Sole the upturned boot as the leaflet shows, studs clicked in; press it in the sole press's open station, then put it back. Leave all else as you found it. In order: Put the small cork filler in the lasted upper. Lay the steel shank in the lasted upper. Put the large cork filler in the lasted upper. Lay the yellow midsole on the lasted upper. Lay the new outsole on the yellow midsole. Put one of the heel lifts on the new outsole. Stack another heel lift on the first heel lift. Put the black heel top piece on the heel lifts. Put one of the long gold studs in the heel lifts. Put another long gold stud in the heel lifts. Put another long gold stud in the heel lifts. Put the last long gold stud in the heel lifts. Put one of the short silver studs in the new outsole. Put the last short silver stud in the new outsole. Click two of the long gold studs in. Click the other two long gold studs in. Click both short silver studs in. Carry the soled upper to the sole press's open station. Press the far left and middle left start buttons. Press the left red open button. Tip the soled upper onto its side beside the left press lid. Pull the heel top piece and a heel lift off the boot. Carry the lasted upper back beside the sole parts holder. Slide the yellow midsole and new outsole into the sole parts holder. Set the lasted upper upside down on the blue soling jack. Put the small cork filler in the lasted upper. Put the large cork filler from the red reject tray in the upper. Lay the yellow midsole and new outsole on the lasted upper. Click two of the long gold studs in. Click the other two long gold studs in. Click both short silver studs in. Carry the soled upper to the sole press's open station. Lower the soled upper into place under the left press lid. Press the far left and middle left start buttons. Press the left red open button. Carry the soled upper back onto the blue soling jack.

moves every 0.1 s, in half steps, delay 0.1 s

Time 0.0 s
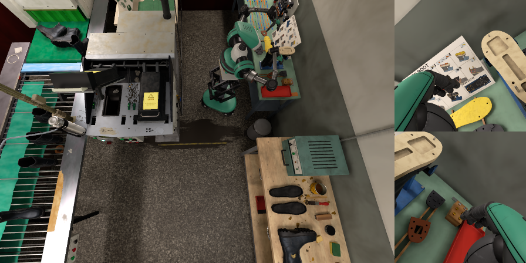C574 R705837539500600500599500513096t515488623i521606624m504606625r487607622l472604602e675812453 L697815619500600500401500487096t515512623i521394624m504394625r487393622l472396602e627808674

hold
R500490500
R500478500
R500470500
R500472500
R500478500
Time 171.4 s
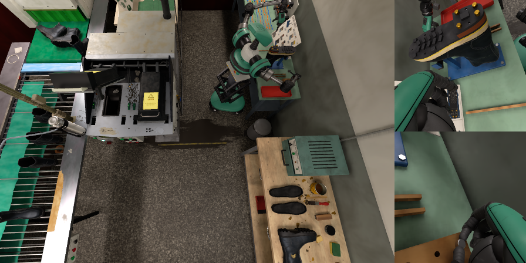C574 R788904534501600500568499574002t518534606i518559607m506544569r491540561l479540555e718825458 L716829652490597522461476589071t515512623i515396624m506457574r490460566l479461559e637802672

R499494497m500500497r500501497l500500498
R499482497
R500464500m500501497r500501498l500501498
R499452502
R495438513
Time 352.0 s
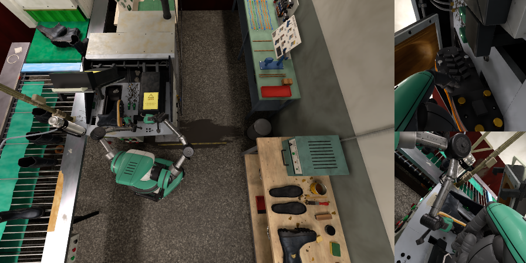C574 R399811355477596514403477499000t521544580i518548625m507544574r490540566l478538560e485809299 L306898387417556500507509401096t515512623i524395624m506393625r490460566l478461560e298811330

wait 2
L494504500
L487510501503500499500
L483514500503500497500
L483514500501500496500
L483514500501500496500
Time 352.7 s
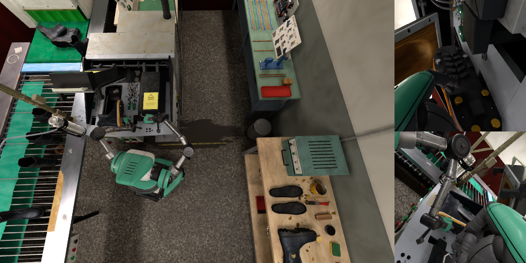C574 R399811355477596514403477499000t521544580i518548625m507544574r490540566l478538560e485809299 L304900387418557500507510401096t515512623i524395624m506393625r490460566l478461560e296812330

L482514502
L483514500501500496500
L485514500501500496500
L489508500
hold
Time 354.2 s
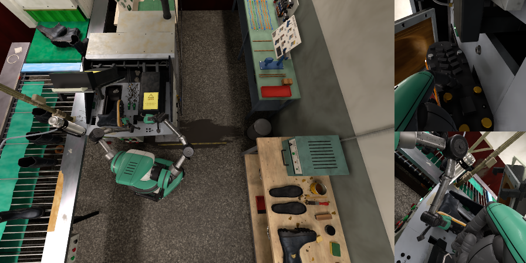C574 R399811356477596514403477499000t521544580i517548625m507544574r490540566l478538560e485809299 L300904387420560501507512401092t515507624i524400625m507401625r490460566l478461560e293814329

Lt502448498i498528501m499525499l501500497
Lt503445494i498530500m499528497r500500497
Lt504447492i498532499m500529496r500500497l501500497
Lr500500497
Lr500500497l501500498
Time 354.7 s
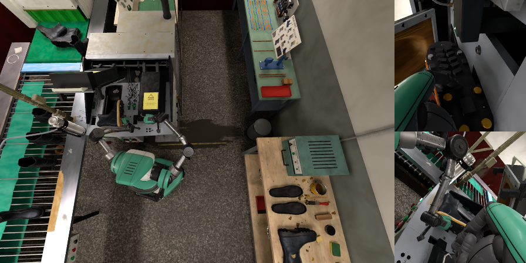C574 R399811356477596514403477499000t521544580i517548625m507544574r490540566l478538560e485809299 L300904387420560501507511401082t514501626i524403625m506403625r490460561l479461555e293814329

Lr500500497l500500498
hold
Lm500528497r500499497l500499498
hold
hold
Lt505446493r500499499l500499499
hold
hold
Lr499499499l500499499
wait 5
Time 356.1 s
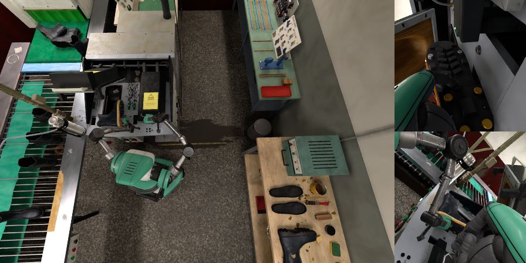C574 R399811355477596514403477499000t521544580i518548625m507544574r490540566l478538560e485809299 L300904387420560501507511401082t515501626i524404625m507404625r490458556l478458551e293814329

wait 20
L498494499501500496500
L496486500500500494500
L496480500498500493500
L498476499498498493500
L498476499501498492500
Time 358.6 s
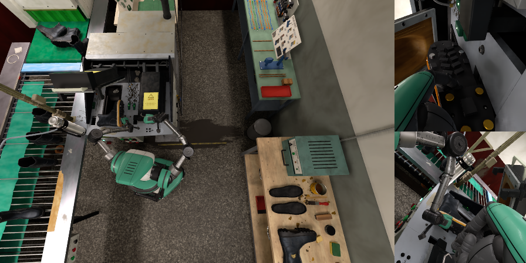C574 R399811356477596514403477499000t521544580i518548625m507544574r490540566l478538560e485809299 L299902387422563501507511401082t516501626i524404626m508404625r490458556l478458551e290813326

L498474499501500492500
L498472499501500492500
L498470499502500490500t506446493i496531499r500499500
L498464499503500488500
L496458500503500486500e475490460
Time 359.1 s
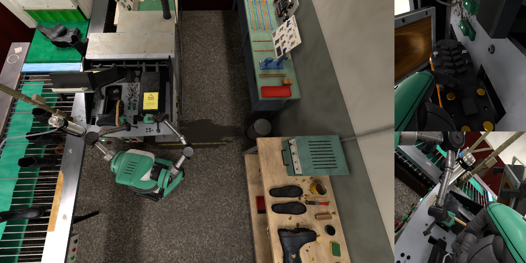C574 R399811356477596514403477499000t521544580i517548625m507544574r490540566l478538560e485809299 L298898387428569499508508401082t513501626i525405626m509404625r490458556l478458551e285812319

L496450499506500485500
L496450499508500486500t511446493m496529496
L498452499508500486500t514446493
L496452500508500486500
L496452499509500484500t514446493
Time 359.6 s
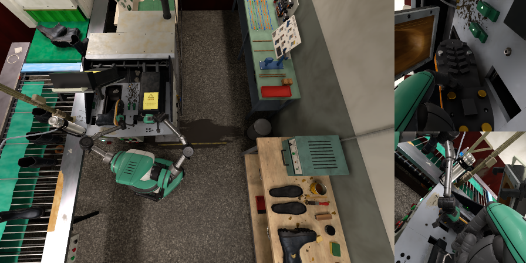C574 R399811356477596514403477499000t521544580i518548625m507544574r490540566l478538560e485809299 L297889387438578499509505401082t511501625i526405626m510403626r490457556l478458551e278811308

L496452499509498484500
L496454499508498486500e495480468
L494456500509500488500e499480470
L498468499509500493500e500486478
L501482498510498497500e501496492
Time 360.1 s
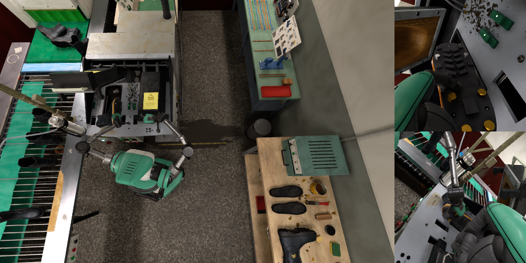C574 R399811356477596514403477499000t521544580i517548625m507544574r490540566l478538560e485809299 L295881387449586499509504401083t518502626i525405626m509404626r490457556l478458551e276807299

Lt505444493i497530499m497527496e501498498
hold
hold
L521480495509500495500
L541468495509500488500t504444493
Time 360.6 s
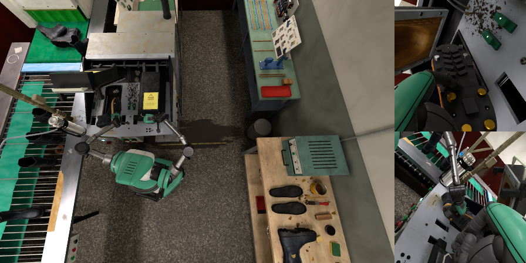C574 R399811356477596514403477499000t521544580i517548625m507544574r490540566l478538560e485809299 L295880387451587499510505401083t519503626i524405626m508405626r490457556l478458551e275807298

L556460494510500487500
L557458492510500487500
L550456492511502483500
L540454492510502480500t502443493i498529499m498526496
L517454494510500480500
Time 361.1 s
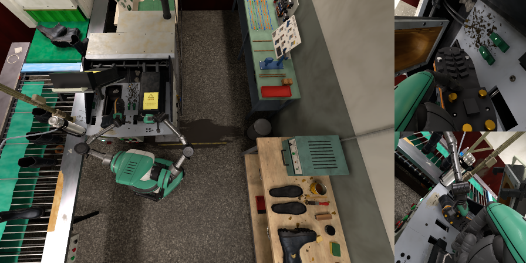C574 R399811356477596514403477499000t521544580i518548625m507544574r490540566l478538560e485809299 L308872386464593502510506401083t519503625i524405626m507405626r490457556l478458551e274808296

L496456494510500480500
L477456493510500480500
L466456493510502480500
L462456493512502481500t502444493m499526495
L460458493512500481500
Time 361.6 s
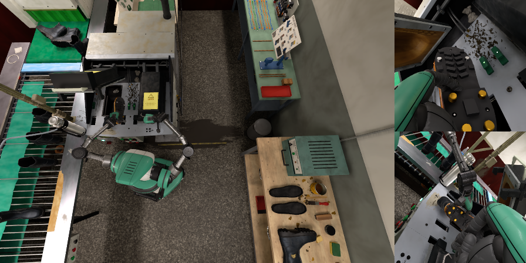C574 R399811356477596514403477499000t521544580i517548625m507544574r490540566l478538560e485809299 L305865385480598503511505401083t517503625i524405626m506404626r490457556l478458551e272807287

L459460495510500480500
L457464496510500480500
L455468495510500480500t501443493
L454470492509500482500
L452470492507500481500
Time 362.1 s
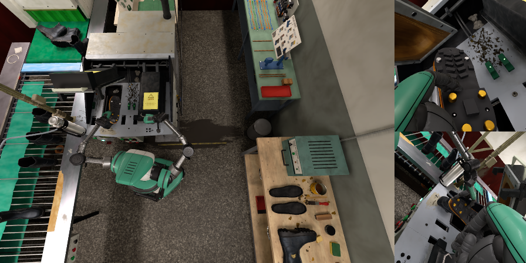C574 R399811356477596514403477499000t521544580i518548625m507544574r490540566l478538560e485809299 L295858384499600506512507401083t517503625i523405626m506405626r490457556l478458551e271807276

L454472492507500481500t500443493
L455474493509500482500
L462478493509500484500
L476482495506500490500
hold
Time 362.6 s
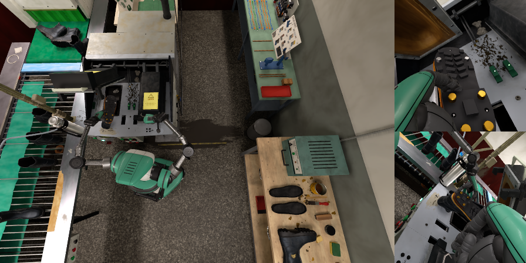C574 R399811356477596514403477499000t521544580i518548625m507544574r490540566l478538560e485809299 L284853382516598509513507401083t516503625i523405626m506404626r490457556l478458551e270812270

hold
hold
hold
Lt500443493m500526496
L499488497
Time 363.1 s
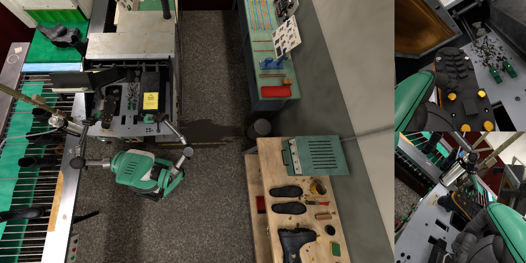C574 R399811356477596514403477499000t521544580i518548625m507544574r490540566l478538560e485809299 L284853382518598508512506401083t515503625i523405626m506404626r490457556l478458551e269812270

hold
L499488497
hold
hold
L480486496507500492500
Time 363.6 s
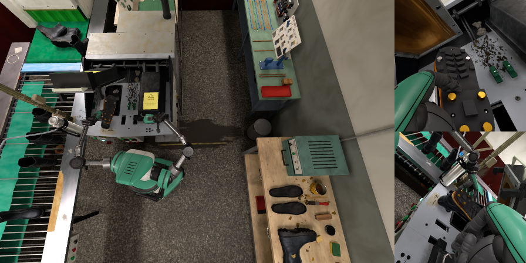C574 R399811356477596514403477499000t521544580i518548625m507544574r490540566l478538560e485809299 L283852382518598508513506401083t513503625i523405626m506404626r490457556l478458551e269812270

L462482493508500486500
L447478492508500480500t504443493i499529499m500526495
L447480494508498480500
L447480494508498480500
L448482495506500479500
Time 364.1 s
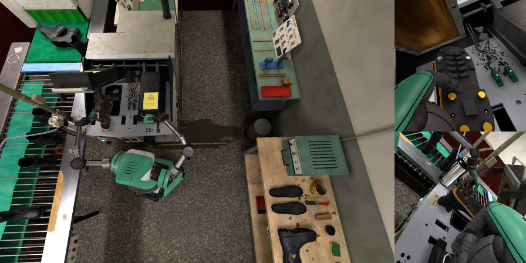C574 R399811356477596514403477499000t521544580i517548625m507544574r490540566l478538560e485809299 L273850381532594510514506401083t513503625i523405626m507404626r490457556l478458551e268817269

L447486494507500477500
L447490492506500479500t506443493
L445498493504498480500
L447500494503498477500
L448504495503500477500t508443493m499527496
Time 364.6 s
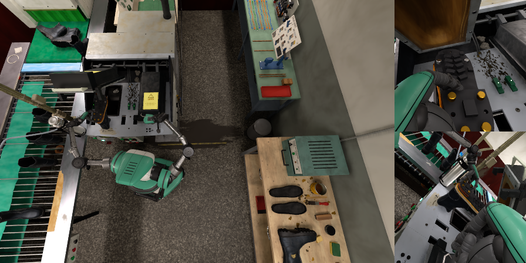C574 R399811355477596514403477499000t521544580i518548625m507544574r490540566l478538560e485809299 L260847380550586513515507401083t512503625i525405626m507404625r490457556l478458551e266823272

L448504495502500479500
L448508495502500479500
L450508495502500479500
L455508495502500479500
L460506497501500481500
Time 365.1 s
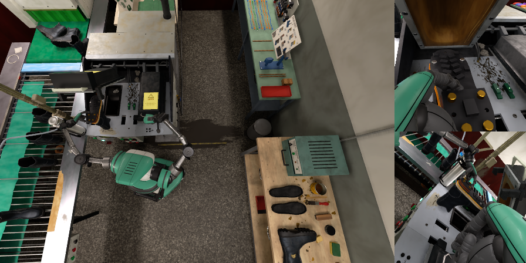C574 R399811355477596514403477499000t521544580i518548625m507544574r490540566l478538560e485809299 L247848379565574515516506402083t516503625i524405626m506404625r490457556l478458551e265829279

L475504499
hold
hold
L501500498500500500500
hold
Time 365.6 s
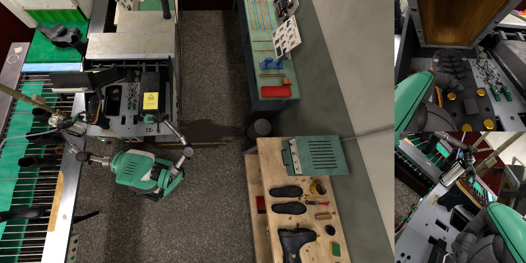C574 R399811355477596514403477499000t521544580i518548625m507544574r490540566l478538560e485809299 L243849378570570515516505401083t516503625i524405626m506405625r490457556l478458551e266831285

hold
L500498500
L503496499502500501500t502443492m500525496
L503496497506500502500
L503496497504500501500
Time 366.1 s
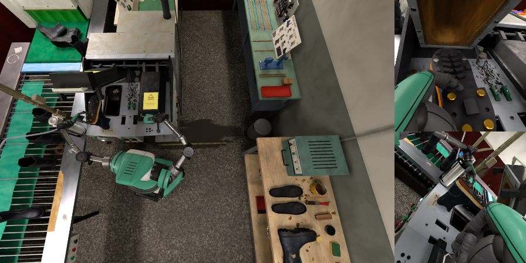C574 R399811356477596514403477499000t521544580i518548625m507544574r490540566l478538560e485809299 L244849378570570515516506401083t516503625i524405626m506405625r490457556l478458551e265831285

L499498497496500499500t501456498i498523500m500519498
L500498500t500485502i499508501m500507500
Lt501501500i500499500m500500501
Lt501501500i500499500m500499500
Lt501502500i500497500m500498500
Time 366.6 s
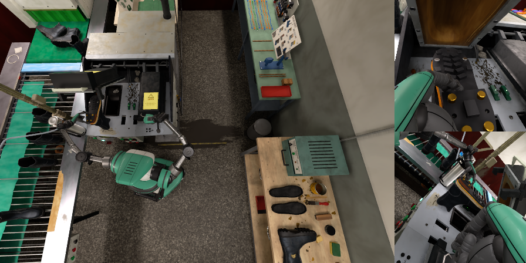C574 R399811356477596514403477499000t521544580i518548625m507544574r490540566l478538560e485809299 L244849378570570515516505401085t516504625i524405626m506404626r490457556l478458551e265831285

Lt500502500i500497500m500497500
Lt500503499i500494500m500493500r500501501l500501501
Lt499505499i500493499m500491500r500502504
Lt499505499l501502505
Li499497499r500501507l501501504
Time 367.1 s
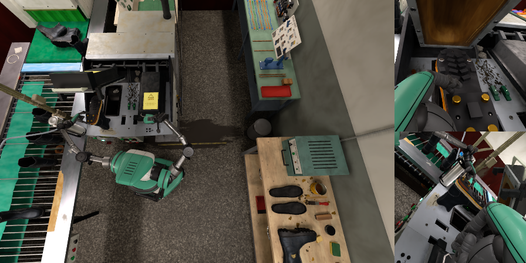C574 R399811356477596514403477499000t521544580i518548625m507544574r490540566l478538560e485809299 L244848378570570515516505401096t516510624i524396625m506395626r490459558l478459552e265831285

Ll501502504
Lr500500504l501502503
Lr500500502l501501503
Lr500500502l500500502
hold
Ll500499501
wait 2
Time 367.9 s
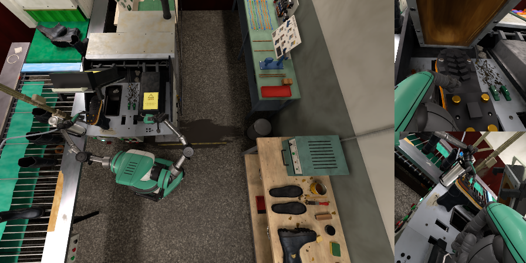C574 R399811355477596514403477499000t521544580i517548625m507544574r490540566l478538560e485809299 L244848378570570515516505401096t515512623i523395624m506393626r490460566l479461559e265831285

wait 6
L500502500
hold
hold
hold
L498490495
L497480490
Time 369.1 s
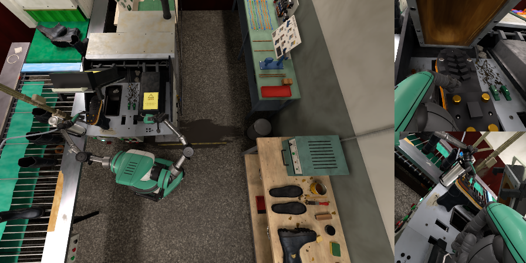C574 R399811355477596514403477499000t521544580i517548625m507544574r490540566l478538560e485809299 L244849378570570515516505401096t515512623i523395624m506393626r490460566l479461559e265831285

L495466491
L493456495
L494452498501502503500
L497458497504506506500
L504472495509514510500
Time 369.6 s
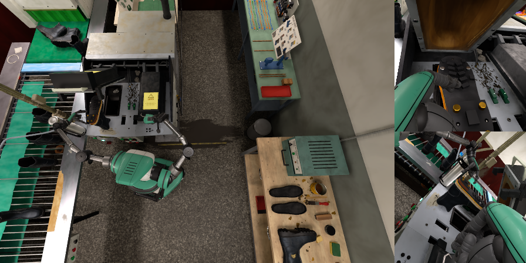C574 R399811355477596514403477499000t521544580i518548625m507544574r490540566l478538560e485809299 L242839376569571515515506401096t515512623i523395624m506393626r490460566l479461559e266830287

L510488496513522516500
L515496495515526521500
L517498494515526521500
L518496492515526521500
L518496492515528521500
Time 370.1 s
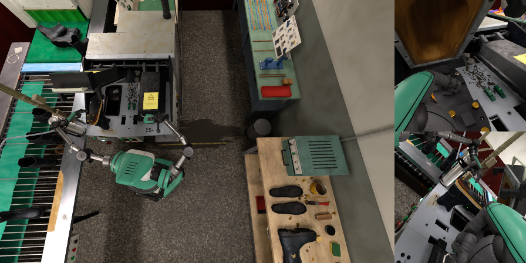C574 R399811356477596514403477499000t521544580i518548625m507544574r490540566l478538560e485809299 L245837375560580511494518402096t515512623i523395624m506393626r490460566l479461559e266830290

L517496494516528524500
L517496494516528524500
L516498491515528523500
L516498491515528521500
L518496492515528521500
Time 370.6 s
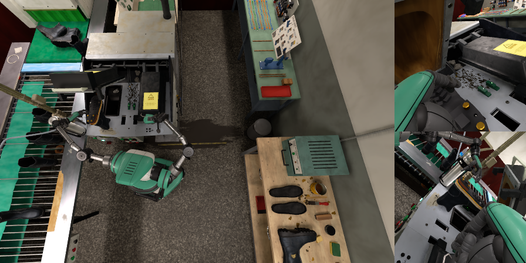C574 R399811355477596514403477499000t521544580i518548625m507544574r490540566l478538560e485809299 L249836373544589509465527410096t515512623i523395624m506393626r490460566l479461559e266830290

L518496492517526522500
L518496492517526522500
L519498490515528521500
L518498492515528521500
L516498491515528521500
